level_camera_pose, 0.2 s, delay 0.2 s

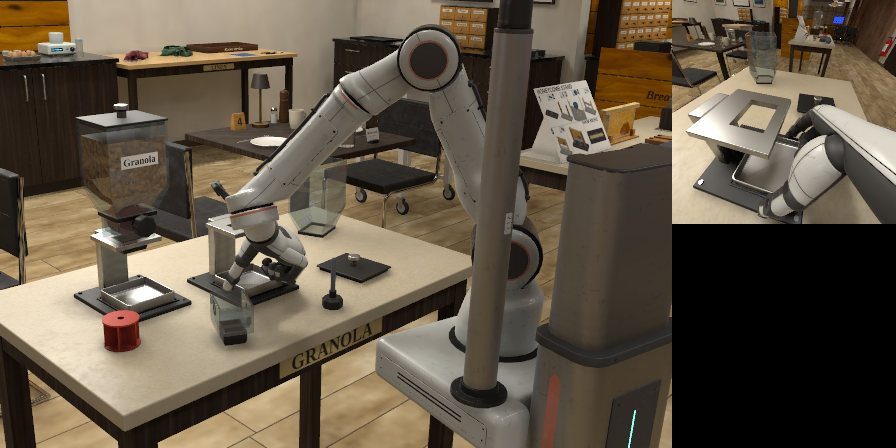R -154 623 1504, -37 86 34, 71 3 70, 84, tips 21 -5 177, 21 139 178, 9 62 104, -14 57 92, -31 57 82. Camera 1506, 1 31 95, 100 -3 0
R461656626463586534571503570084t500500500i500500500m500500500r500500500l500500500

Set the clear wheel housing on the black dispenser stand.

R463655625463586534571503570084r500500502l500499503
